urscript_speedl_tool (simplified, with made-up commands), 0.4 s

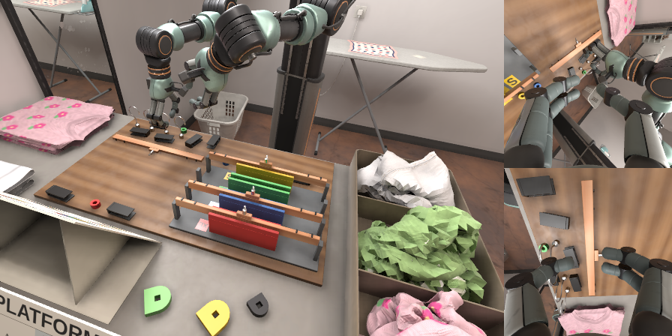R -239 443 734, 0 100 1, -30 1 -95, 36, tips 0 -27 129, 12 26 131, -12 26 131. L -126 286 620, -49 71 51, -49 -71 52, 24, tips 0 21 145, 12 -20 147, -12 -20 147. Base. Camera 1397, 4 64 76, 100 -6 0

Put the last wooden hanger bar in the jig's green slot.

right: speedl(in_tool([0.000, 0.001, 0.058, 0.00, 0.00, 0.00]), a=5)
right: rq_move(182)
right: set_thumb([0.000, 0.000, 0.000])
right: set_index([0.000, 0.000, 0.000])
right: set_middle([0.000, 0.000, 0.000])
left: speedl(in_tool([-0.001, -0.043, 0.042, 0.00, 0.00, 0.00]), a=5)
left: rq_move(207)
left: set_thumb([0.000, 0.000, 0.000])
left: set_index([0.000, 0.000, 0.000])
left: set_middle([0.000, 0.000, 0.000])
set_base([0.000, 0.000, 0.000])
